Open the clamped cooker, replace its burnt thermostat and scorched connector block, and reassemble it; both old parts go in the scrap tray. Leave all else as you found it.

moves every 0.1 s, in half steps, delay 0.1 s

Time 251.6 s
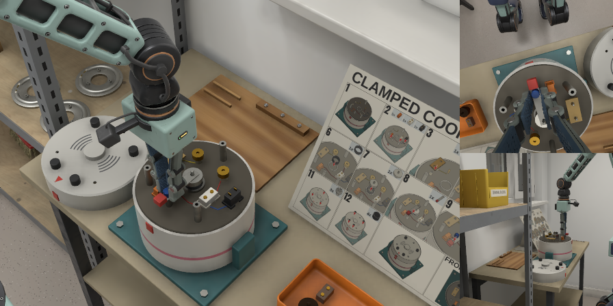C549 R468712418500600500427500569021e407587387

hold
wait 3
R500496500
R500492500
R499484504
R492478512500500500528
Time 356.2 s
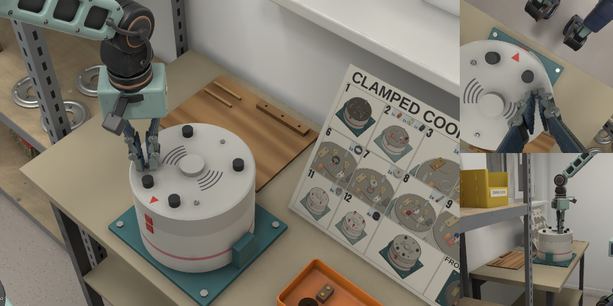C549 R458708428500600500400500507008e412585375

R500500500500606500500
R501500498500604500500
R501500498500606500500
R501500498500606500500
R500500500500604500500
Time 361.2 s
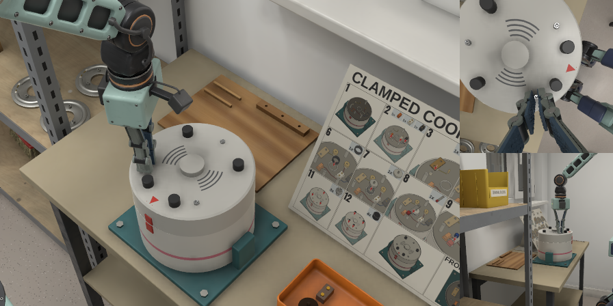C549 R458708428500600500468500405008e414585374

R500500500500602500500
R500500500500600500500
R500500500500600500500
R500500500500604500500
R500500500500602500500
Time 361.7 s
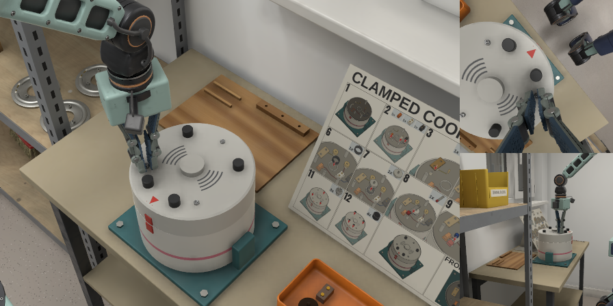C549 R458708428500600500404500472007e413585375

R500500500500602500500
R500500500500604500500
R500500500500602500500
R500500500500602500500
R500500500500602500500
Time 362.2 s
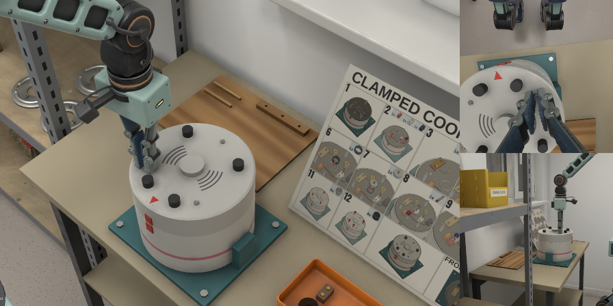C549 R458708428500600500423500564007e412585376

R500500500500600500500
R500500500500602500500
R500500500500602500500
R500500500500604500500
R500500500500600500500
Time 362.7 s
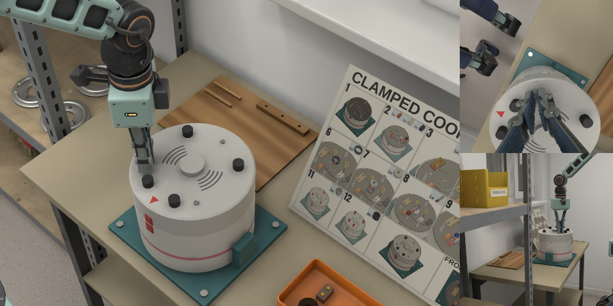C549 R458708428500600500511500599007e411585377

R500500500500600500500
R500500500500600500500
R500500500500602500500
R501500498500602500500
R501500498500602500500
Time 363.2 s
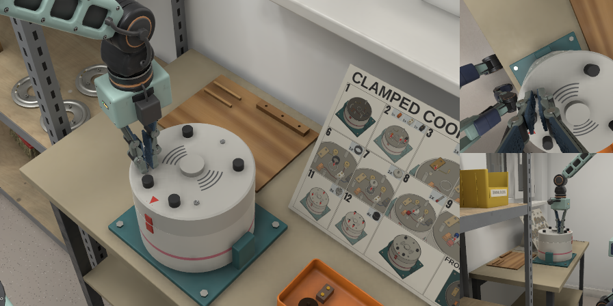C549 R458708428500600500588500548007e410585378

R500500500500602500500
R500500500500604500500
R500500500500596500500
R500500500500560500500
hold
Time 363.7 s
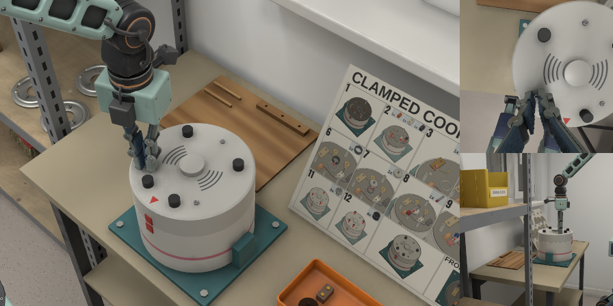C549 R458708428500600500590500457007e409585378

hold
hold
R500500500500454500510
R500500500500408500508
R500500500500394500500
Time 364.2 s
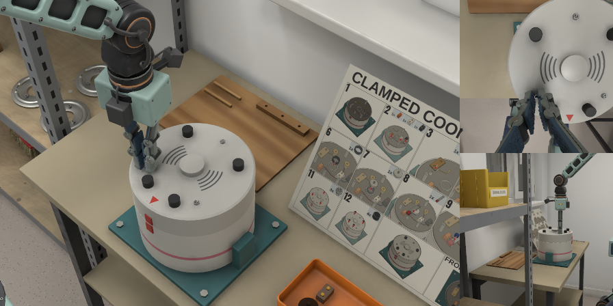C549 R458708428500600500592500461009e409585378

R500500500500392500500
R500500500500392500500
R500500500500392500500
R500500500500390500500
R500500500500392500500
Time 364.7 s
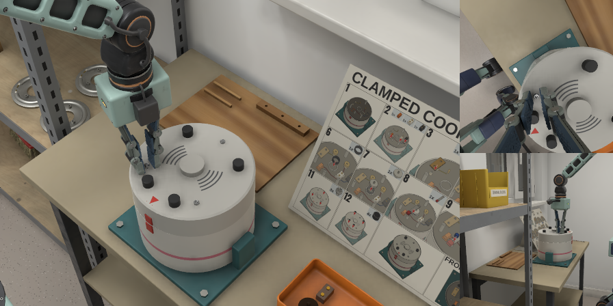C549 R458708428500600500581500559016e410585378

R500500500500392500500
R500500500500390500500
R500500500500392500500
R500500500500392500500
R500500500500392500500
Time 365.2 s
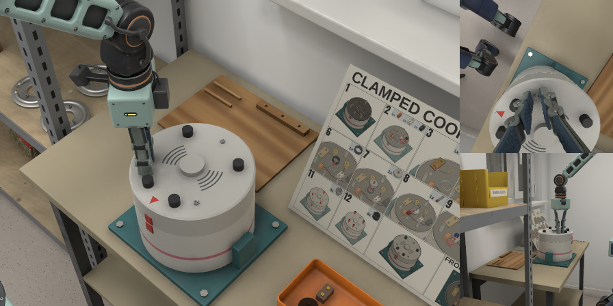C549 R458708428500600500490500600016e411585377

R501500498500390500500
R500500500500390500500
R500500500500392500500
R500500500500394500500
R500500500500394500500
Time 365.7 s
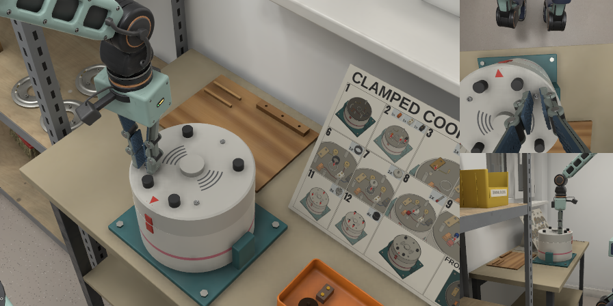C549 R458708428500600500409500542016e412585376

R500500500498392499500
R500500500498392499500
R500500500500394500500
R500500500500390500500
R500500500500390500500
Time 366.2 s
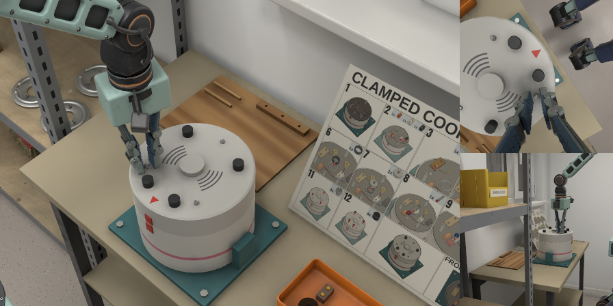C549 R458708428500600500417500445016e413585375

R500500500500390500500
R500500500500392500500
R500502500500392500500
R502502501500392500500e512502491
R500502500500408500485
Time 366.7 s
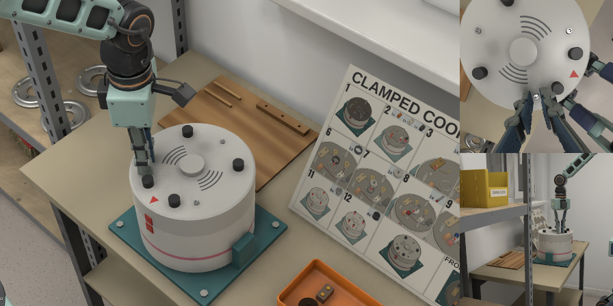C549 R458708428500600500506500400016e414585374

R501502498500482500500
R498502499500564500500
R500500500500600500500
R500500500500608500500
R500500500500608500500
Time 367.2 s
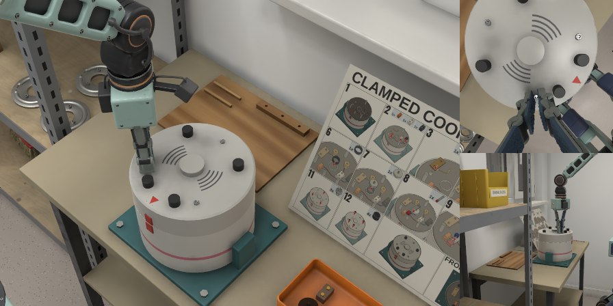C549 R458708428500600500499500400008e414585373

R500500500500610500500
R500500500500608500500
R500500500500608500500
R500500500500612500500
R500500500500608500500
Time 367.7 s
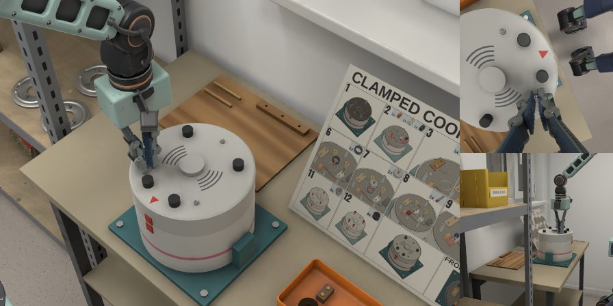C549 R458708428500600500414500450008e413585375

R500500500500608500500
R500500500501608498500
R500500500501610498500
R500500500500608500500
R502500501500608500500
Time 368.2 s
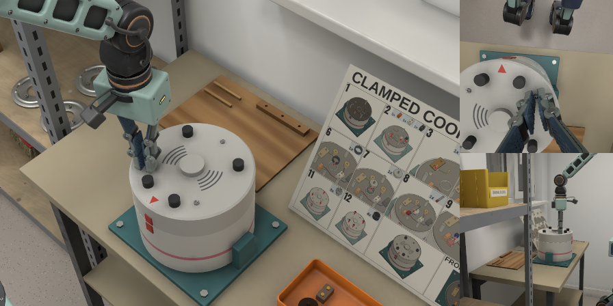C549 R458708428500600500412500548008e412585376

R502500501500610500500
R502500501500608500500
R500500500501610498500
R500500500501610498500
R502500501500610500500
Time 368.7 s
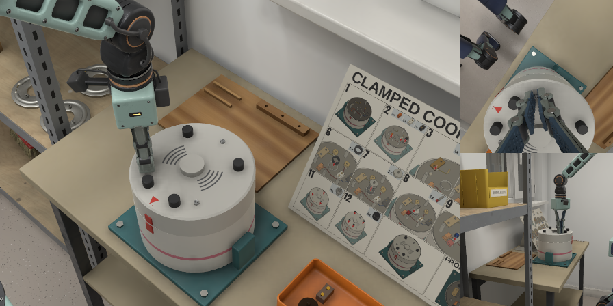C549 R458708428500600500497500600008e411585377

R503500499500608500500
R501500498500608500500
R501500498500608500500
R501500498500610500500
R501500498500610500500
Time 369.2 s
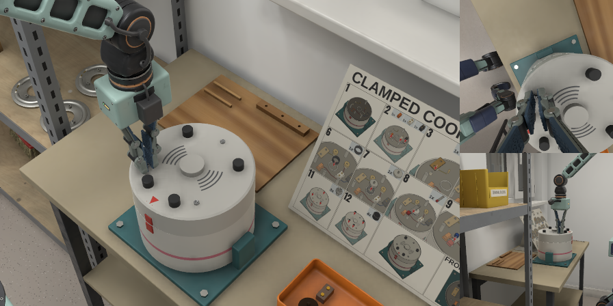C549 R458708428500600500584500554007e410585377

R501500498500608500500
R501500498500610500500
R501500498500602500500
R501500498500564500500
R501500498500522500500
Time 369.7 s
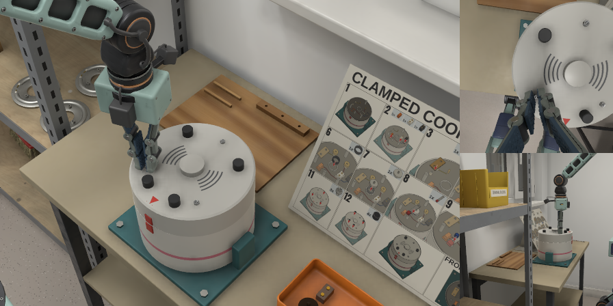C549 R458708428500600500590500457007e409585378

hold
hold
R500500500498456499510
R501500498498412499507
R501500498500396500500
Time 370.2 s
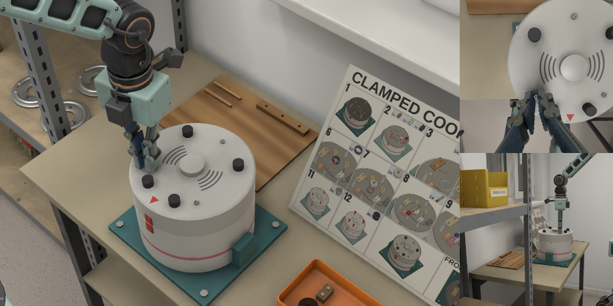C549 R458708428500600500591500459008e409585378

R498500499500396500500
R498500499500394500500
R500500500500396500500
R500500500500398500500
R499500502500396500500
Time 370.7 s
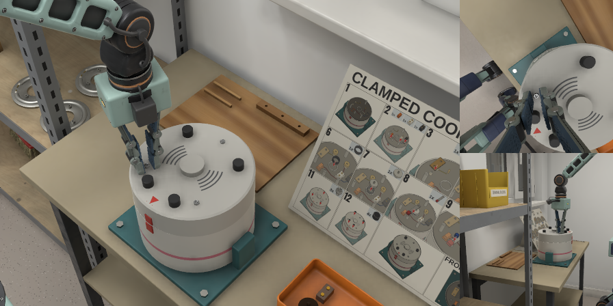C549 R458708428500600500585500553015e410585377

R500500500498398499500
R500500500498398499500
R500500500500396500500
R500500500499396502500
R500500500500398500500
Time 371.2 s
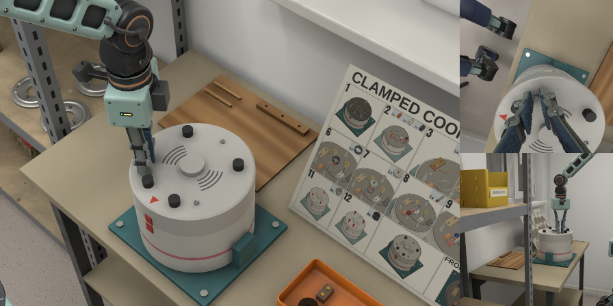C549 R458708428500600500502500600015e411585376

R500500500500396500500
R500500500500398500500
R500500500500396500500
R500500500500398500500
R500500500498396499500
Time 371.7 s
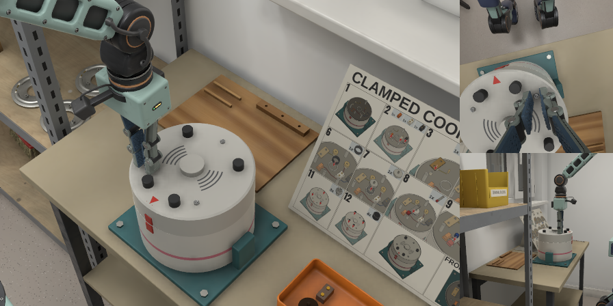C549 R458708428500600500419500558015e412585376

R500500500498398499500
R500500500500396500500
R500500500500396500500
R500500500500398500500
R500502500500398500500
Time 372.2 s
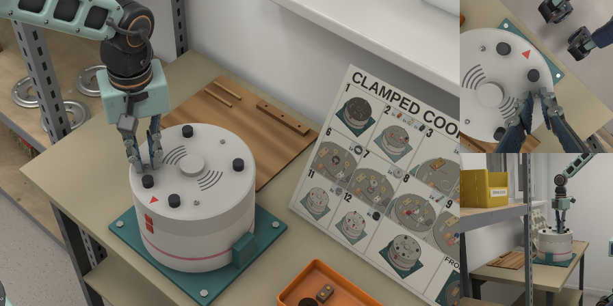C549 R458708428500600500407500464015e412585375

R500502500500400500500
R500502500500396500500
R500502500500410500485
R503502499500484500500
R502502501500562500500
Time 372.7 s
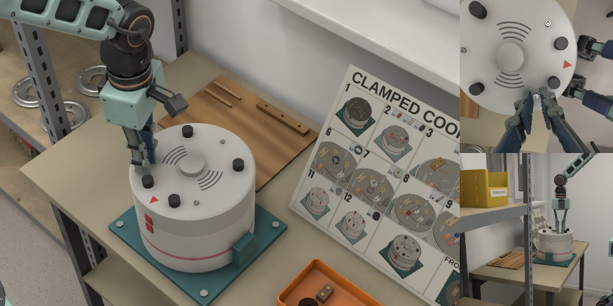C549 R458708428500600500474500403014e413585374

R500500500500596500500
R500500500500604500500
R500500500500604500500
R500500500500602500500
R500500500500602500500
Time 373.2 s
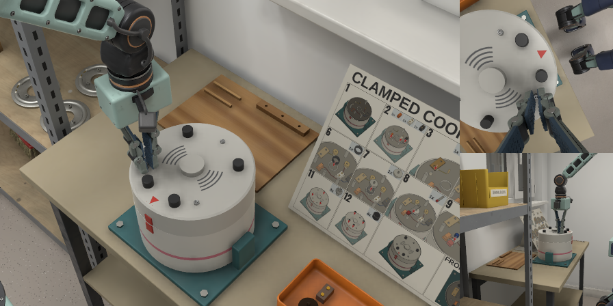C549 R458708428500600500412500452007e413585375

R500500500500602500500
R500500500500602500500
R500500500500604500500
R500500500500606500500
R500500500500604500500
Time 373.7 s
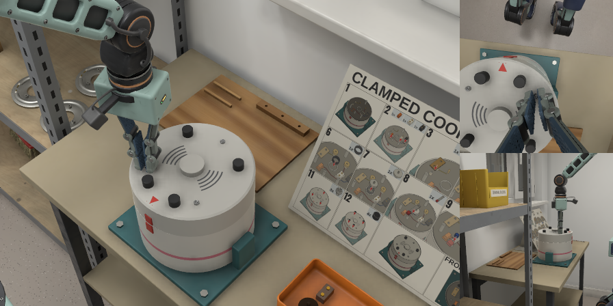C549 R458708428500600500411500545007e412585376

R500500500500604500500
R500500500500606500500
R500500500500604500500
R500500500500602500500
R500500500500602500500
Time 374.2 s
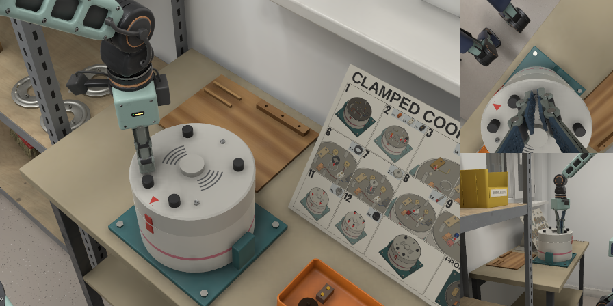C549 R458708428500600500489500599008e411585377

R500500500500604500500
R500500500500602500500
R500500500500602500500
R500502500500602500500
R500502500500602500500
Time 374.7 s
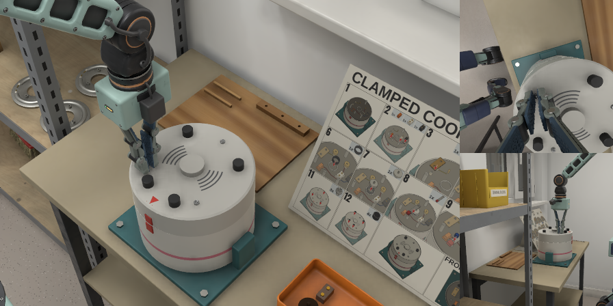C549 R458708428500600500576500565007e410585378

R500502500500604500500
R500502500500602500500
R500502500500602500500
R500502500500596500500
R500502500500562500500
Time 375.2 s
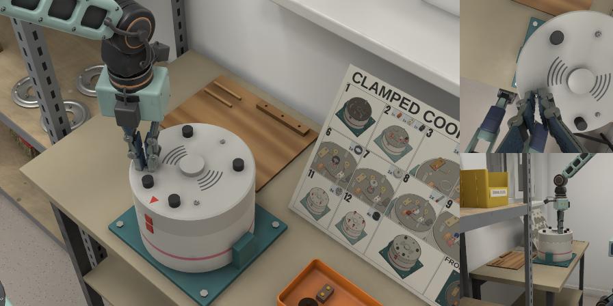C549 R458708428500600500596500474008e409585379

hold
hold
hold
R500502500500500500510
R500502500500500500507
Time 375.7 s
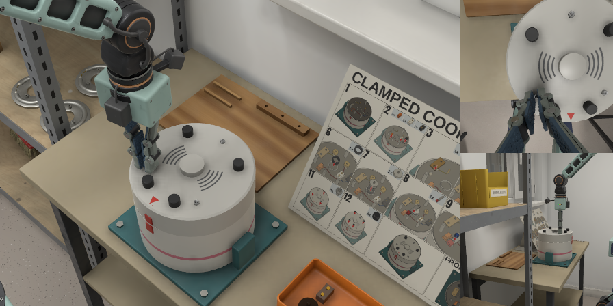C549 R458708428500600500586500448008e409585379

hold
hold
hold
hold
R500490500
R500476500500496500500
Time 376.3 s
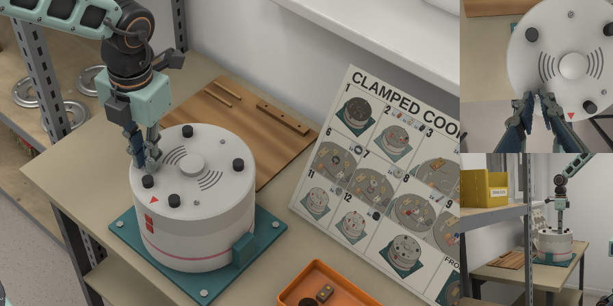C549 R458708428500600500585500448014e409585379

R500462500500476500500
R499450497500454500540
R493430491500434500540
R483418481498418499540
R472416471498412499533
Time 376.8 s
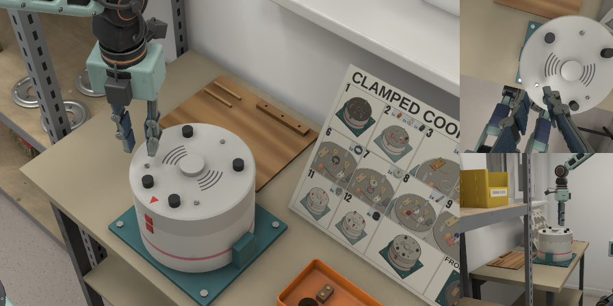C549 R457694427500600500599500485033e404583372

R465428462499410502500
R470448466499410502500
R479468476497416501500
R489486490497448501500
hold
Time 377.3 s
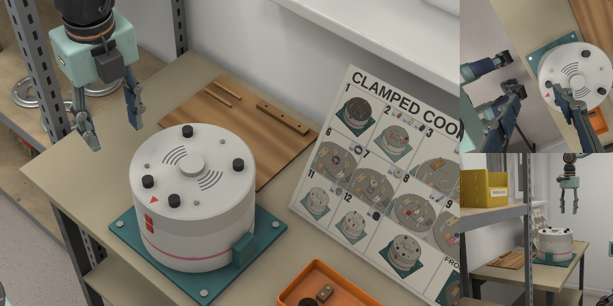C549 R450679419500600500579500561060e394582357

hold
hold
hold
hold
hold
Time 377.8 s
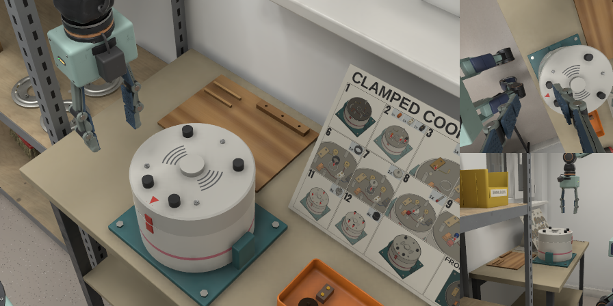C549 R449679419500600500578500563060e394582357

hold
hold
hold
hold
hold
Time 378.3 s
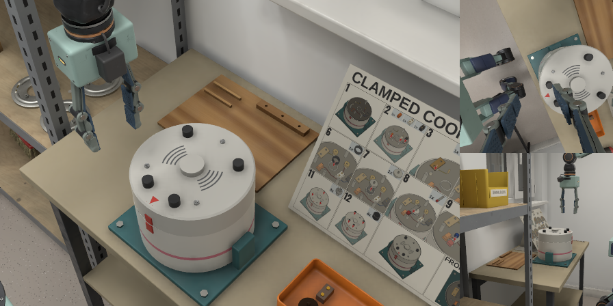C549 R449679419500600500578500563060e394582357

done
